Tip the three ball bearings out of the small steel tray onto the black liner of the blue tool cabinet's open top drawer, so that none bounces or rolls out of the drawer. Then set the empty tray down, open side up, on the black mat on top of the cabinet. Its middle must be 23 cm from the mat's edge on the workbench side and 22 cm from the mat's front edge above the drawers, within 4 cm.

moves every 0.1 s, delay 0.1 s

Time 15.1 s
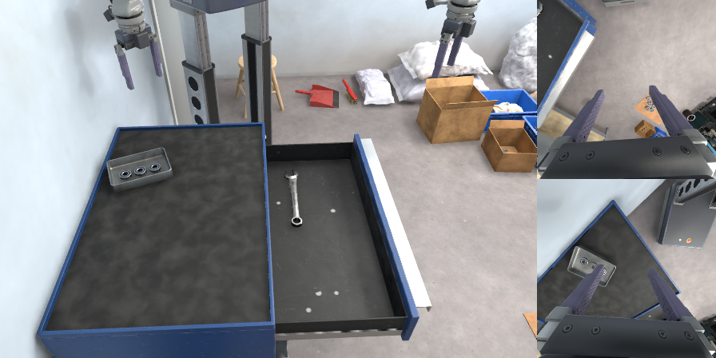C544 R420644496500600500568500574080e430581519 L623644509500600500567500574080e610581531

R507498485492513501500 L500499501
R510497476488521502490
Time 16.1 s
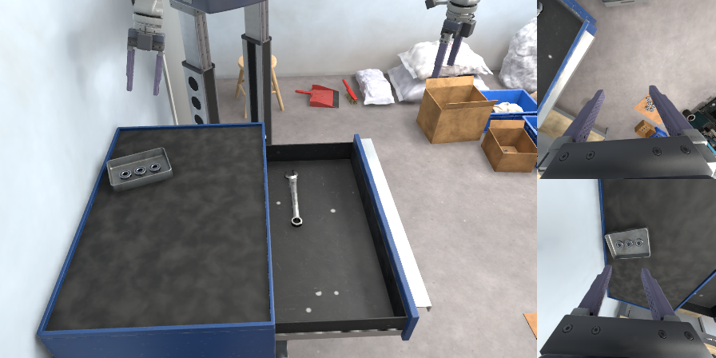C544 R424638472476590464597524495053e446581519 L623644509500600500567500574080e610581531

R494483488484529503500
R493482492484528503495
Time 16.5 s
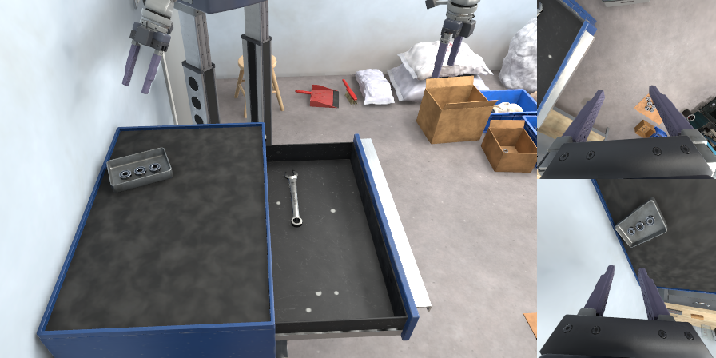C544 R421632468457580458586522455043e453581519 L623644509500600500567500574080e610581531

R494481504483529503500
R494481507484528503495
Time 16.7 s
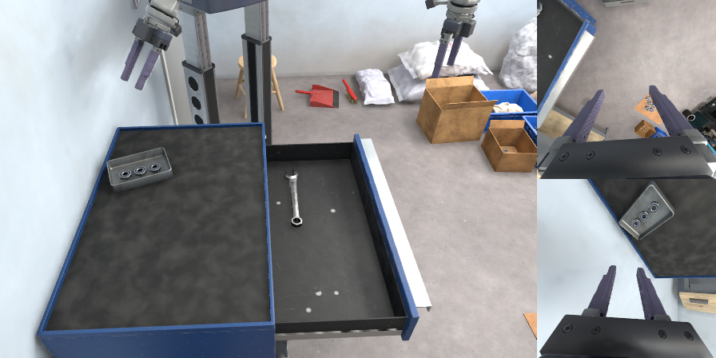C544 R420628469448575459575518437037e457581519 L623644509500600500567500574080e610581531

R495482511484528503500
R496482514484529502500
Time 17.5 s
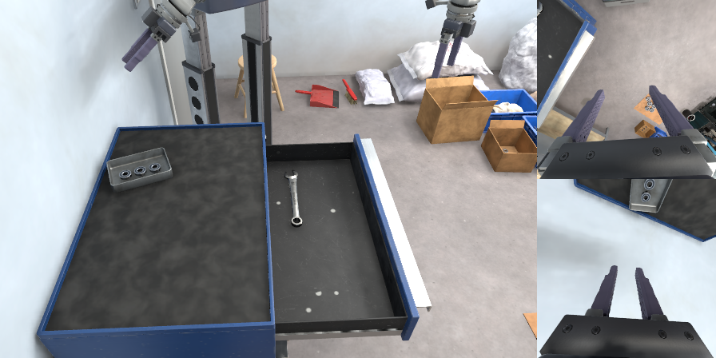C544 R418621475428563470539500408032e465581519 L623644509500600500567500574080e610581531

hold
hold
R501499502
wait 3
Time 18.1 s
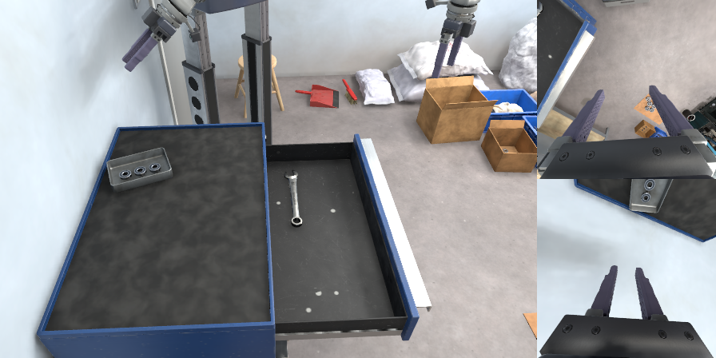C544 R418621475428563470539500408032e465581519 L623644509500600500567500574080e610581531

hold
R501501501 L501502501
R501506501e500508500 L501507501e500508500
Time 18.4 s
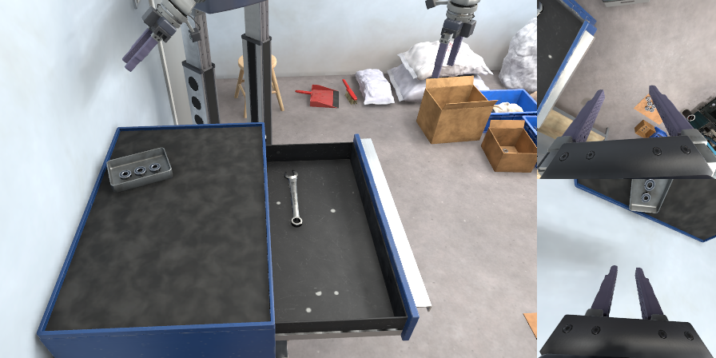C544 R418621475428563470539500408032e465581519 L623644509500600500567500574080e610581531

R500512501e500514500 L501513501e500514500
R500518501e500519500 L500518501e500519500
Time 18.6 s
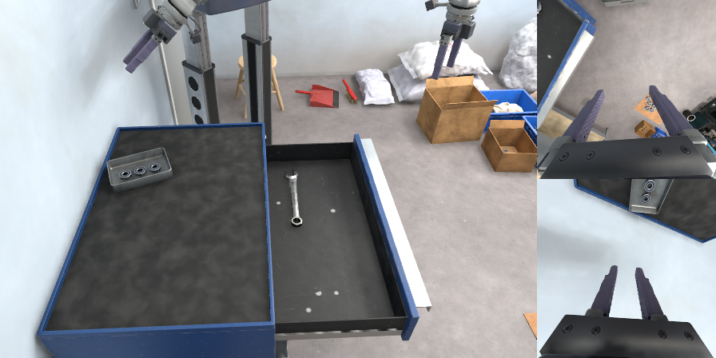C544 R418623475428563470539500408032e465584519 L623646509500600500567500574080e610584531

R500523501e499522500 L500523501e500522500
R501527501e499525499 L500528501e500525500
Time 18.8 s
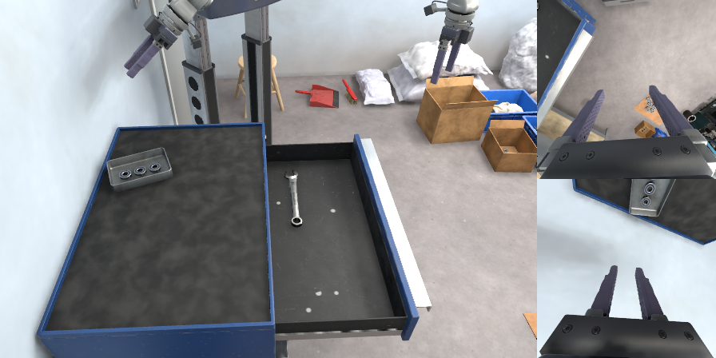C544 R418628475429563470539500408032e465588519 L623651509500600500567500574080e610588531

R501530501e498525499 L500531500e500525500
R500529501e498525499 L500531500e500525500
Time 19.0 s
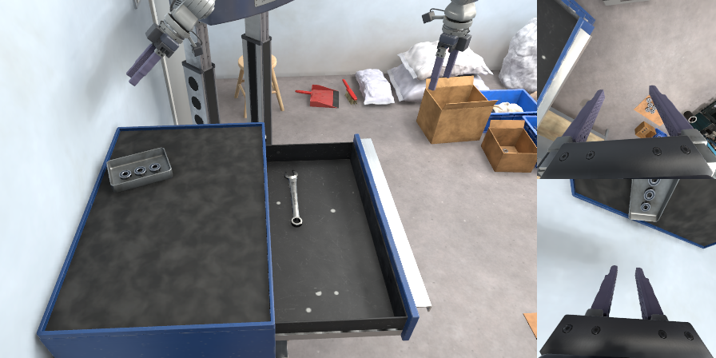C544 R419633475429564470539500408032e464593519 L623656509500600500567500574080e610593531

R500528501e498525499 L500531501e500525500
R500527501e499525500 L501530501e500525500
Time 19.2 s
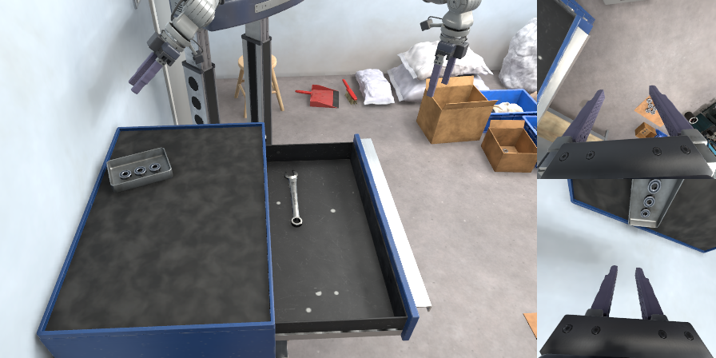C544 R418638475429564470539500408032e464598519 L623661509500600500567500574080e610598531

R501526501e500525500 L501530501e500525500
R501526501e500525500 L501530501e500525500
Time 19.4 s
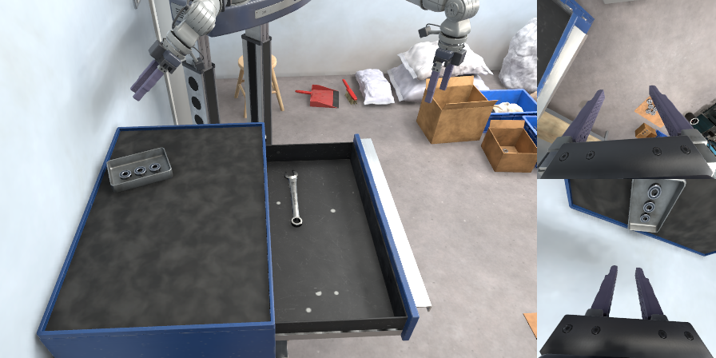C544 R418643475429564470539500408032e464603519 L623666509500600500567500574080e610603530

R501527501e500525500 L500531501e500525500
R500527501e499525500 L500531501e500525500
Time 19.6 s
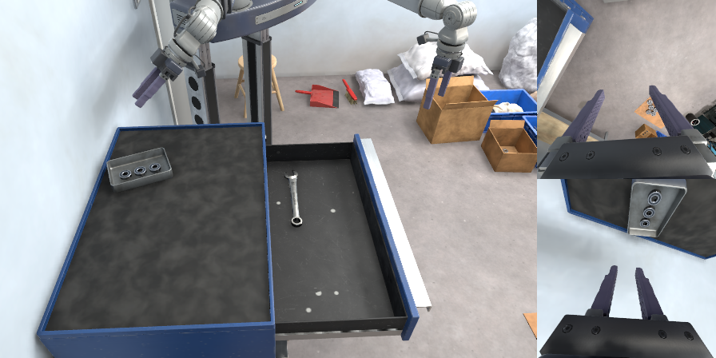C544 R419648475429564470539500408032e464608519 L623671509500600500567500574080e610608531

R500527501e499525500 L500531501e500525500
R500526501e500525500 L500530501e500525500
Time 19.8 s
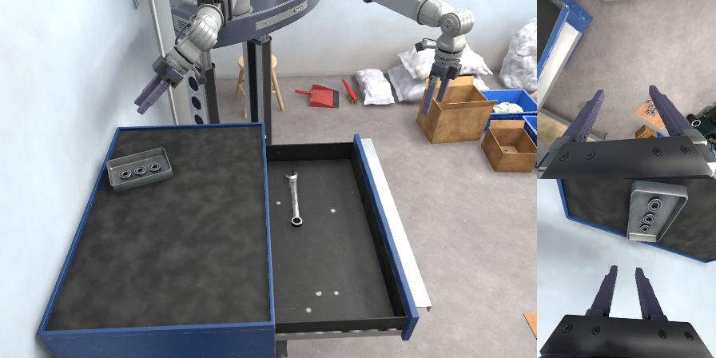C544 R418654475430564470539500408032e464613519 L623676509500600500567500574080e610613531

R500527501e500525500 L500531501e500525500
R501526501e500525500 L501530501e500525500
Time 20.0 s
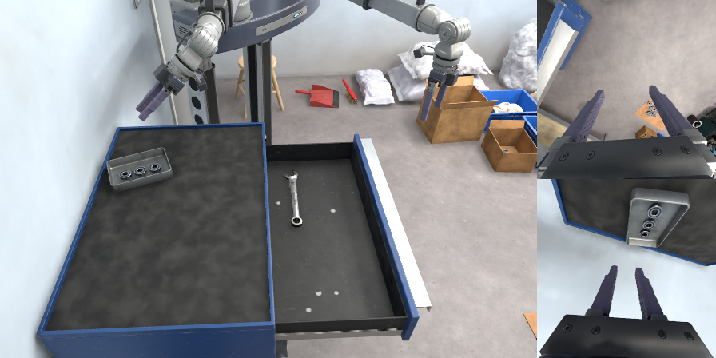C544 R418658475429564470539500408032e464618519 L623681509500600500567500574080e610618531

R501526501e500525500 L501530501e500525500
R501526501e500525500 L501531501e500525500
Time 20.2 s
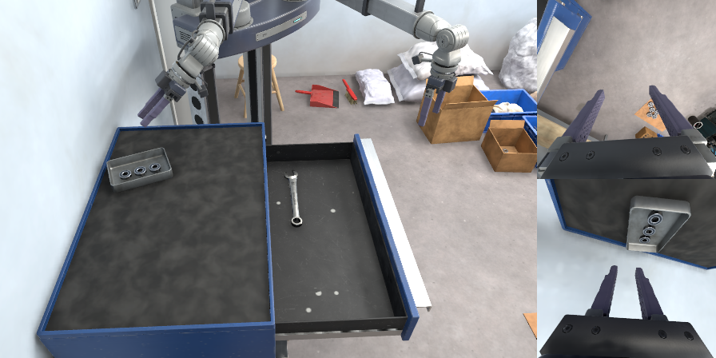C544 R419663475429564470539500408032e464623519 L623686509500600500567500574080e610623531

R500526501e499525500 L500530501e500525500
R500527501e499525499 L500530500e500525500
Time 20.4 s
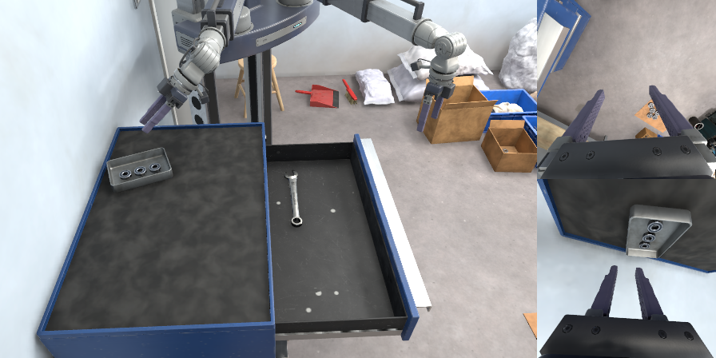C544 R419668475429564470539500408032e464628519 L623691509500600500567500574080e610628531

R500526501e500525500 L500530500e500525500
R500522501e501525500 L500526500e500525500
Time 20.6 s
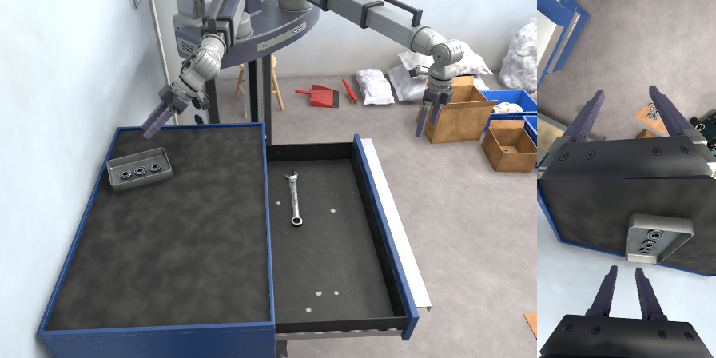C544 R418673475429564470539500408032e464633519 L623696509500600500567500574080e610633530

R500517501e502522501 L500521501e500522500
R501510501e501514500 L500513501e500514501
